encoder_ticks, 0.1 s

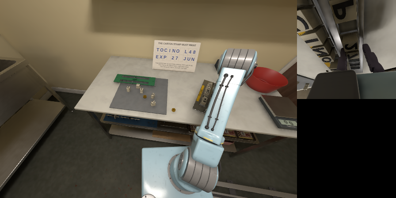R joints 25 47 -16 90 3 53 -30, 527 -330 838, 0 0 -100, -54 -84 0, 37. Torso joints 469. Base. Camera 16 182 1451, 63 -2 -78, -4 -100 0
2331,2581,1861,3072,2081,2652,1708,37,469,0,0,2048

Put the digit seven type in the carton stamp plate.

2325,2573,1858,3070,2075,2663,1711,37,469,0,0,2048
